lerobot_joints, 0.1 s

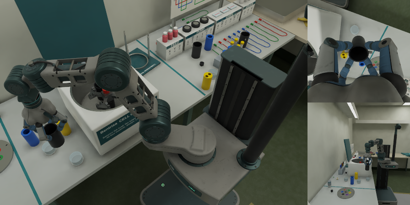R joints 50 -9 18 88 0 74 -10, 473 -389 275, 0 0 -100, 87 -50 0, 51, tips 0 -36 156, 36 0 156, 0 34 156, -35 0 156. Torso joints 591. Base. Camera 494 269 1053, -40 -50 -77, -77 64 -1
{"j1.pos": 49.6, "j2.pos": -8.8, "j3.pos": 18.2, "j4.pos": 87.6, "j5.pos": -0.4, "j6.pos": 73.9, "j7.pos": -10.4, "grip.pos": 32, "thumb_x.pos": 0.0, "thumb_y.pos": -36.2, "thumb_z.pos": 155.7, "index_x.pos": 35.9, "index_y.pos": 0.0, "index_z.pos": 156.2, "middle_x.pos": 0.0, "middle_y.pos": 34.3, "middle_z.pos": 156.2, "ring_x.pos": -34.5, "ring_y.pos": 0.0, "ring_z.pos": 156.3, "t1.pos": 590.7, "forward.pos": 0.0, "left.pos": 0.0, "turn_left.pos": 0.0}

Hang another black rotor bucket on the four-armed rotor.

{"j1.pos": 51.7, "j2.pos": -7.4, "j3.pos": 12.4, "j4.pos": 87.3, "j5.pos": -0.7, "j6.pos": 80.6, "j7.pos": -11.7, "grip.pos": 23, "thumb_x.pos": 0.0, "thumb_y.pos": -19.6, "thumb_z.pos": 149.3, "index_x.pos": 8.2, "index_y.pos": 0.0, "index_z.pos": 144.4, "middle_x.pos": 0.0, "middle_y.pos": 7.7, "middle_z.pos": 144.4, "ring_x.pos": -7.8, "ring_y.pos": 0.0, "ring_z.pos": 143.6, "t1.pos": 590.7, "forward.pos": 0.0, "left.pos": 0.0, "turn_left.pos": 0.0}
